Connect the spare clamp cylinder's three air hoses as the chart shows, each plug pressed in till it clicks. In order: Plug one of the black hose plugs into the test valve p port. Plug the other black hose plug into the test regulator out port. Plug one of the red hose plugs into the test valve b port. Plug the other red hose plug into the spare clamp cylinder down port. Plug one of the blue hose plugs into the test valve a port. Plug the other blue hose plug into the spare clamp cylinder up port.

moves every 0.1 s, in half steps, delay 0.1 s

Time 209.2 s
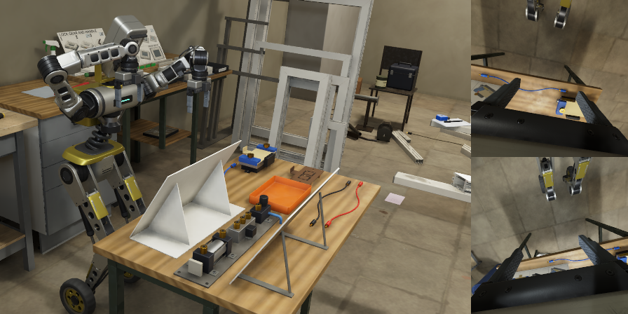C522 R407639719500600500551500586110e346603684 L471651758500600500551500586110e462608828

hold
R500494500 L500494500
R500480500e500482500 L500480500e500482500
R500464500e500464500 L500464500e500464500
R500456500e500456500 L500456500e500456500
R500458500e500458500 L500458500e500458500
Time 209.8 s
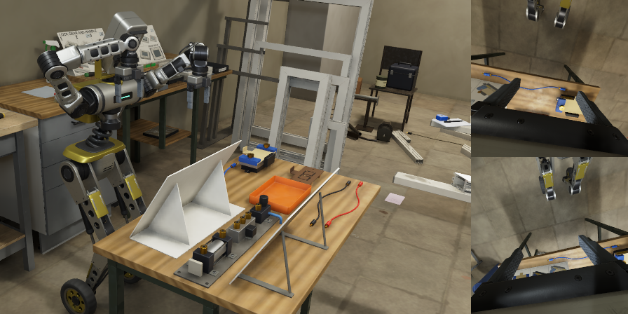C522 R407633719500600500551500586110e346599684 L471645758500600500551500586110e462604828

R500466500e499460499 L500466500e501460501
R500482500e499476499 L500482500e501476501
hold
hold
L500498500
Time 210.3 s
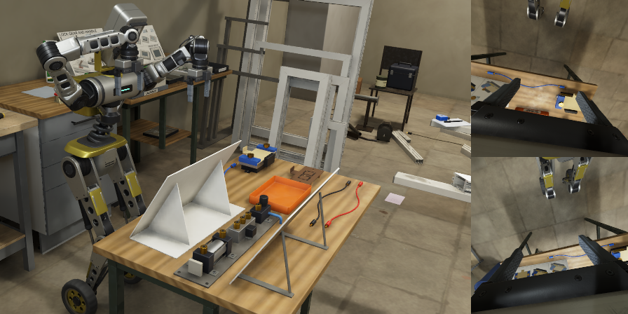C522 R407628719500600500551500586110e346591684 L471640758500600500551500586110e462596828

hold
hold
B503500504
B511500514
B521500526
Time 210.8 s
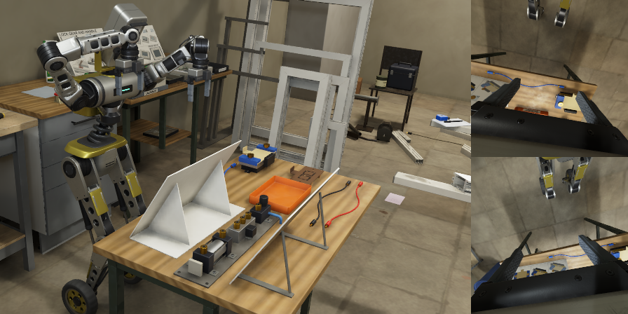C522 R408627719500600500550500587110e347591684 L472639758500600500550500587110e462596828

L506502500 B530501538
L504502501 B539502548
R503500503 B546503557
B551503565
B555503571
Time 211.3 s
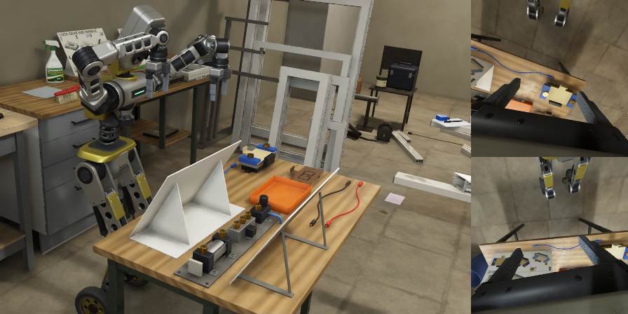C522 R443627720500600500531500595110e392591673 L498639771500600500531500595110e474596838

L501500501 B558504574
B560504575
B559504574
B556504572
B552504567
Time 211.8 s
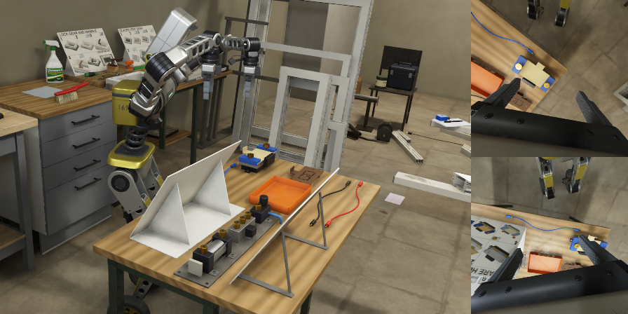C522 R491628733500600500503500600110e455591674 L529639798500600500503500600110e487597855

B547503560
B541502551
B533501542
B524501531
L497498497 B514500519
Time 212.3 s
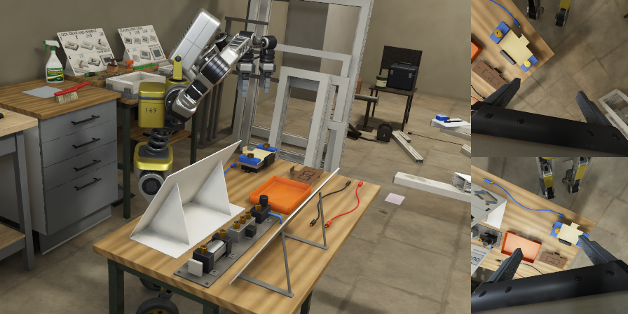C522 R518628748500600500486500599110e490591682 L544640819500600500486500599110e492597867

R497500497
B500500497
B500500490
B501500484
L503502500 B501500479
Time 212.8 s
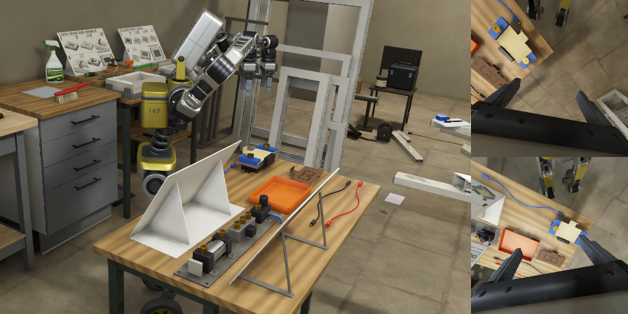C522 R519628748500600500486500599110e494591683 L546639818500600500486500599110e495596867

R499500499 B501500473
B501500467
B501500462
R501500499 L501500499 B501500457
B501500451
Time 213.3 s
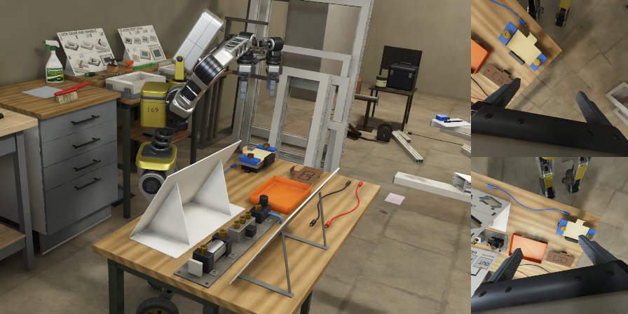C522 R515628739500600500498500600110e484591678 L550639805500600500498500600110e504596861

B501500446
L499500499 B501500442
B501500438
B502500434
B502500430
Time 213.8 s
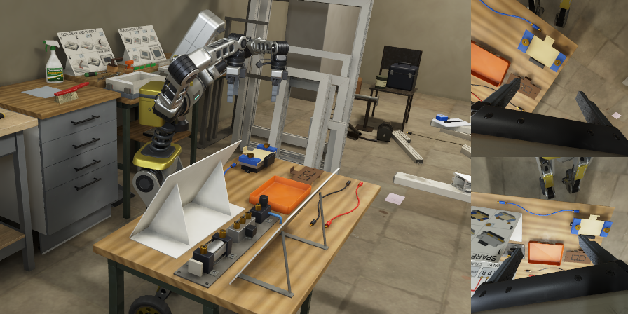C522 R505627723500600500520500598110e462591671 L554639780500600500520500598110e520596846

R499500499 L501500499 B501500427
B501500424
B502500422
B502500420
B502499419
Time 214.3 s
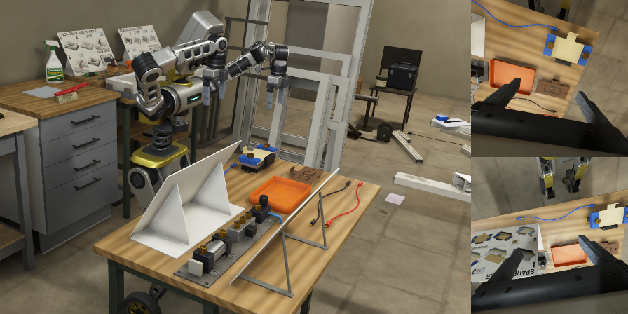C522 R485628705500600500550500587110e425591669 L550639744500600500550500587110e539596814

B502499417
B502500416
B501500416
B501500417
B502500418
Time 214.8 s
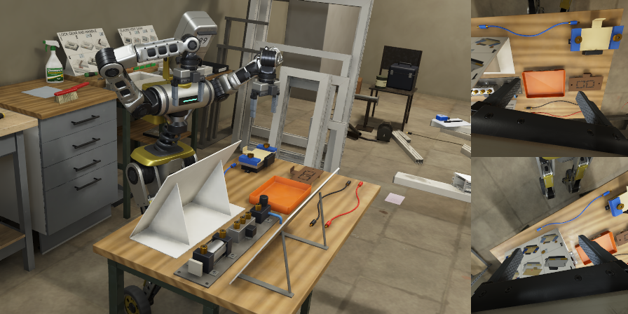C522 R460627694500600500575500566110e392591680 L533639711500600500575500566110e546596780

B502500418
B502500420
B502500422
B501500424
B501500427
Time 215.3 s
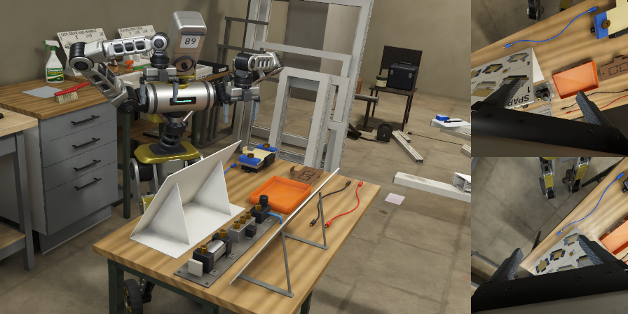C522 R437627692500600500590500543110e369591695 L512639687500600500590500543110e544596754

B501500430
B502500434
B502500437
B501500442
B501500446
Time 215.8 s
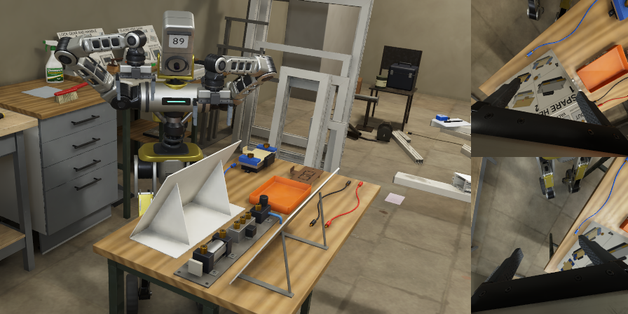C522 R414628696500600500599500516110e348591720 L484639671500600500599500516110e532596723

B501500451
R501500499 B501500456
B501500462
L501500501 B501500467
B500500472
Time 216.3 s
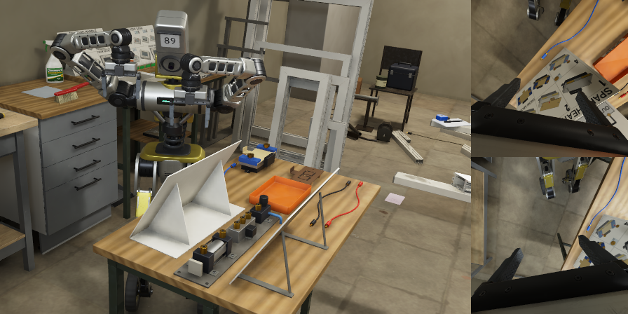C522 R402627701500600500600500501110e341591733 L468639666500600500600500501110e524596711

B500500478
R501500501 B500500485
R503500500 L503500500 B501500491
hold
hold
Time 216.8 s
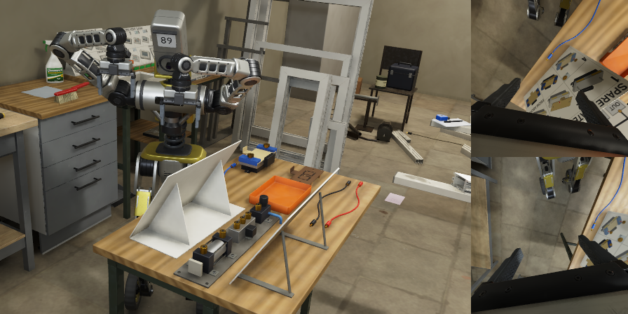C522 R398627704500600500600500495110e339591741 L461639664500600500600500495110e520597705

hold
hold
hold
B501500499
B508500490
B522500474
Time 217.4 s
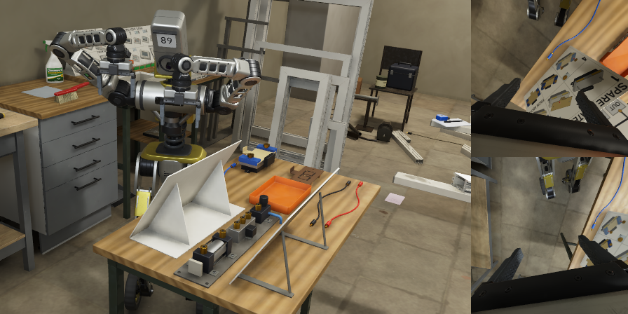C522 R398627704500600500600500495110e339591741 L461639664500600500600500495110e520597705

B536499457
L495504493 B547497445
R497502497 B551497439
B550497440
B543498448
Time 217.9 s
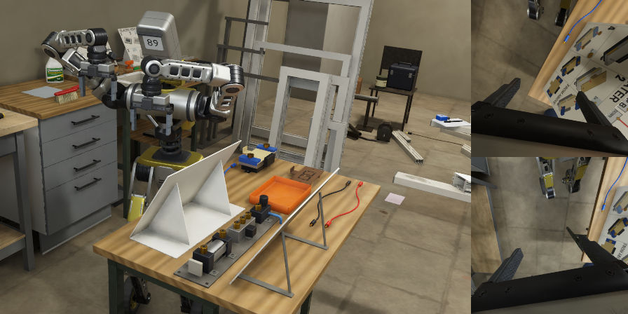C522 R379628689500600500597500474110e329591739 L433640637500600500597500474110e499597665

B532499461
B517499479
hold
L504498504
hold
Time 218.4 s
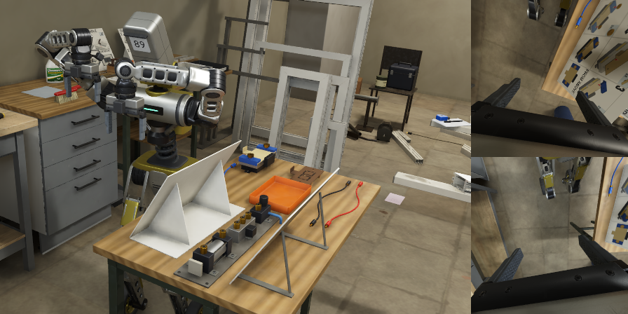C522 R372627686500600500594500467110e326591738 L422639630500600500594500467110e489597652

R500500497
hold
hold
hold
L510494495506496505500
L524486489512490514500
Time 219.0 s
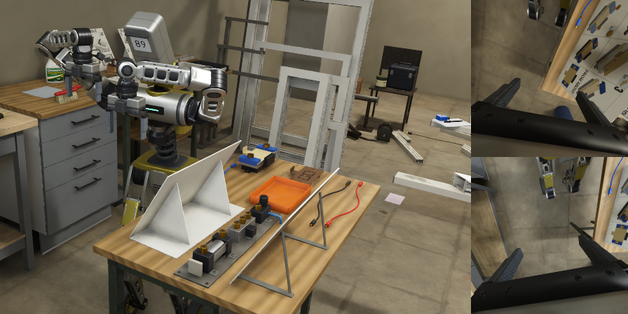C522 R372627686500600500594500467110e326591738 L422639630500600500594500467110e490597653

L542476481521484525500
L556468475527478533500
L567466472527476539500
L571464473527476541500
L577462476527476541500e584538515
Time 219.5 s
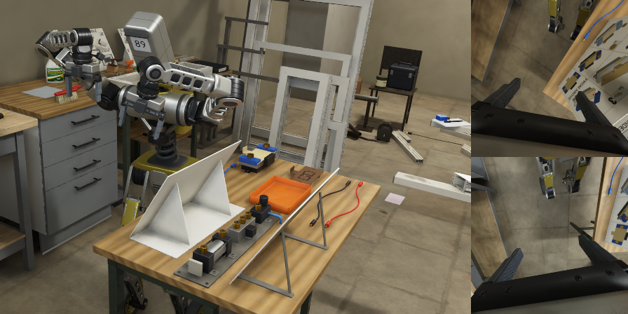C522 R372627686500600500594500467110e326591738 L436631624469593519594533488110e512606652

L581464474526474540500e580538522
L585466475523474540500e576542527
L590468477521474542494e573548530
L595468479520474543500e572550537
L601472482519474542486e567550540
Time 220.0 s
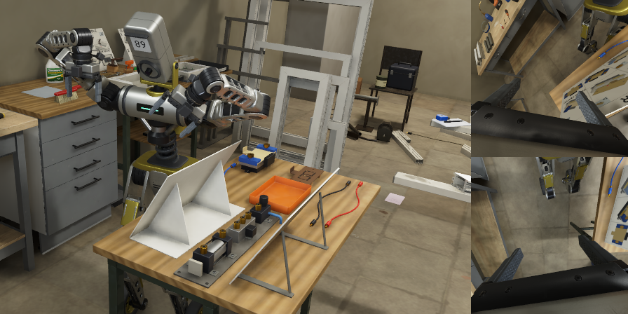C522 R372628686500600500594500467110e326591738 L457623617434571525575564518110e529616658

L606476486517472540500e563550547
L607482490516472539491
L609484494513472539500
L609488497511472538492
L612492503510470536500
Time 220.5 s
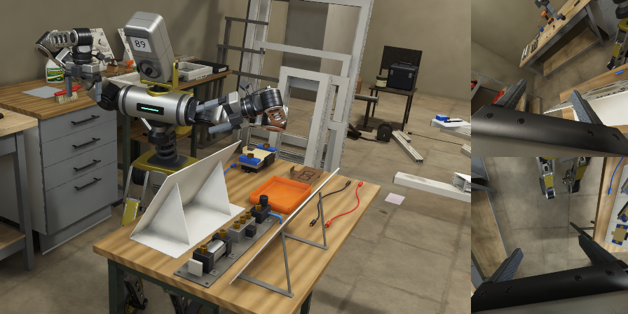C522 R372627686500600500594500467110e326591738 L487616614407536512537582544087e546630671

L612498508511470535492
L611502513510470534500
L610504517508470532492
L610508523508470529500e518546566
L610514528510470528491e514548562
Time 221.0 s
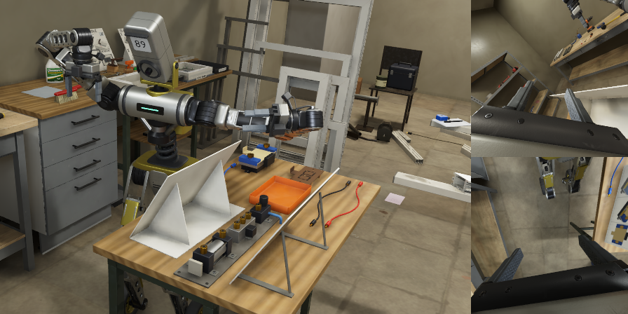C522 R372627686500600500594500467110e326591738 L518616616401503486494582557063e556643688

L607518534510468528500e510552563
L605522537509468525492
L602526540511468524500
L601532544512466522492
L598538547515466522500
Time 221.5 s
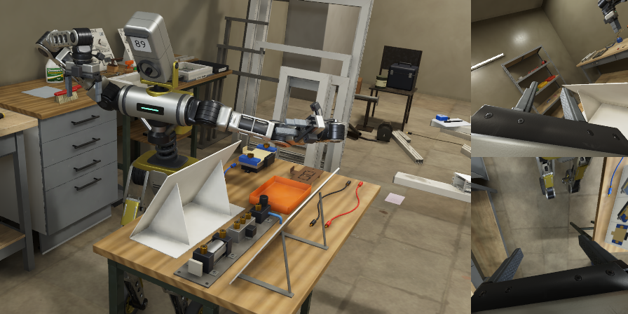C522 R372627686500600500594500467110e326591738 L548621626412482456457570556046e558656706

L594544549519466520494
L590554547525464517500
L585564546529464516500
L575578537536468514500
L563594526544470511500
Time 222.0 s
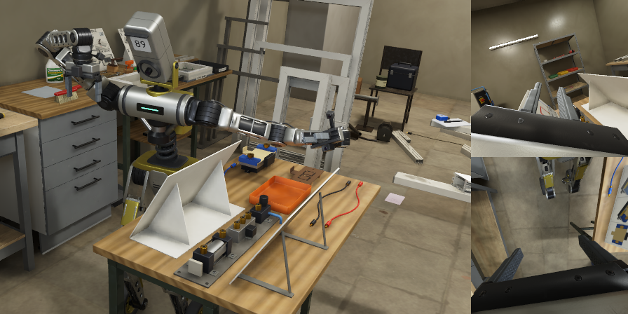C522 R372627686500600500594500467110e326591738 L574635639437480425427548549032e555662726

L549606515550476508500
L533614506553482505500
L521620498555486502500
L513624495555490499500
L506626497554492495500
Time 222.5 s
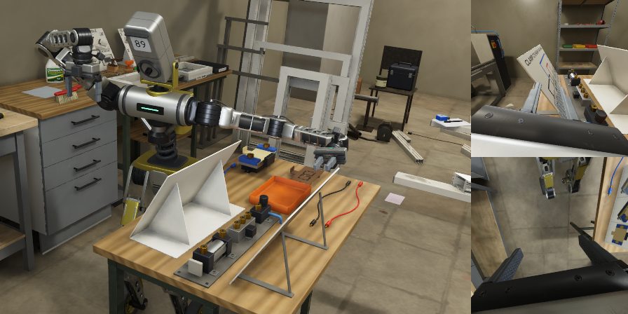C522 R372627686500600500594500467110e326591738 L586668642456521413414518548032e554656735

L501624499552494494500
L500614506548496492500
L499600510544498491500e508488480
L500574511532498492500e506494484
L502546507520498494500e505490488
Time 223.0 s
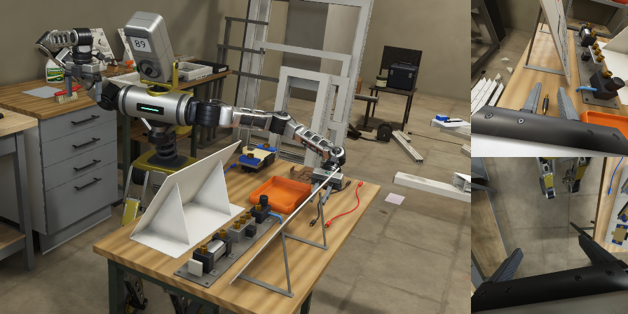C522 R372627686500600500594500467110e326591738 L586699643461559429413502549032e556651730

L502520504
L499504501503500500500
hold
hold
hold
L497520497504500498500
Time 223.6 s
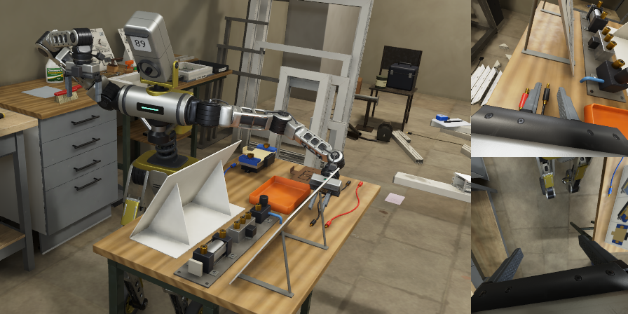C522 R372627686500600500594500467110e326591738 L587703644463564433412500548032e556650730

L496540496508500494500
L497542497507500495500
L497536500506500497500
L500526500
L500518500
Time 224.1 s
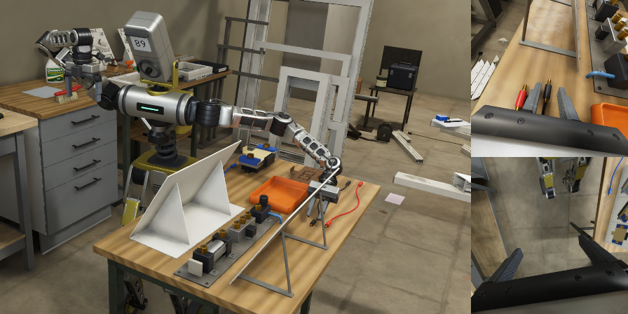C522 R372627686500600500594500467110e326591738 L586712644465569436412500548032e557651728

L500512500
L500506500500500500468
hold
hold
hold
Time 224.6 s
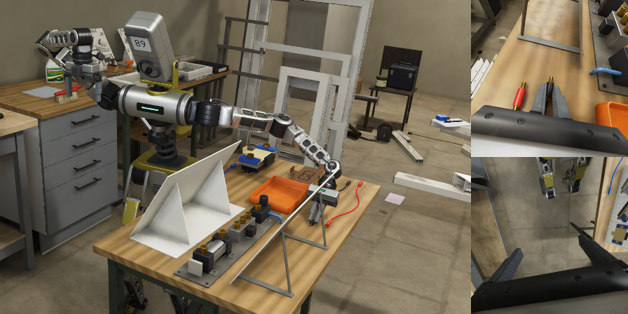C522 R372627686500600500594500467110e326591738 L586714644465569437412500548013e557653727

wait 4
L501500501
hold
hold
hold
L500480500501500499500
L501456501507502495500
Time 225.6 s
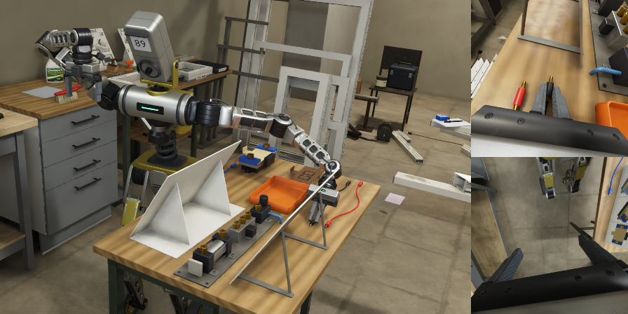C522 R372627686500600500594500467110e326591738 L586713644465569437412500548013e557651727

L502426504514502488500
L503402503523502481500
L504390501529504475500e498410496
L503388497533506473500e495416482
L500386492534506472500e492420471
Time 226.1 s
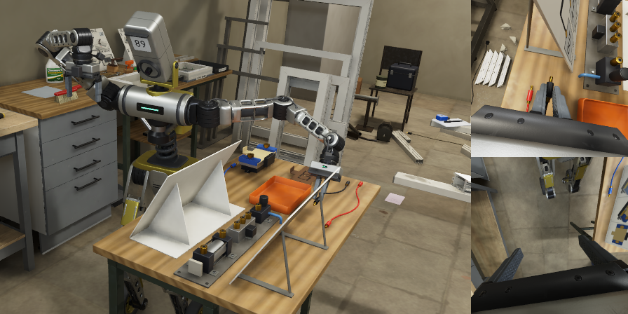C522 R372628686500600500594500467110e326591738 L587690645477585453414505551013e557634728

L497386486532508475500
L492386479526512481500
L487388469519516488500
L477392460513518495500
L468398452506518503500
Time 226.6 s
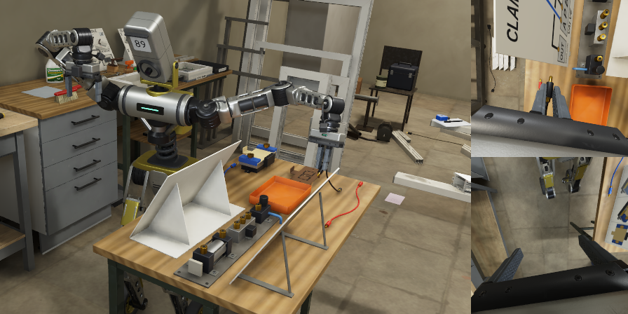C522 R372627686500600500594500467110e326591738 L585658639491597477422507562013e555617716

L454408444498518511500
L441422437494518516500
L425446431494516516500
L411472431495512514500
L402500444509496511500
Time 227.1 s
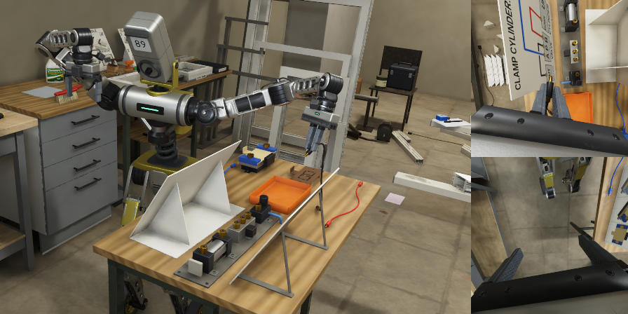C522 R372627686500600500594500467110e326591738 L566638621476595479432500574013e550611694

L401522463526476507500
L411538478536458506500
L423544492541444505500
L435548500541436505500
L441550502540434507500
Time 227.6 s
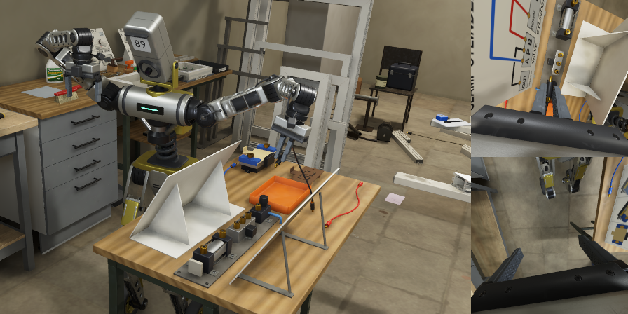C522 R372627686500600500594500467110e326591738 L544647615476597499412478542013e545606686

L446550505539432508500
L452552505539432508500
L456552503537432510500
L459552503539434511500
L465554503540436513500
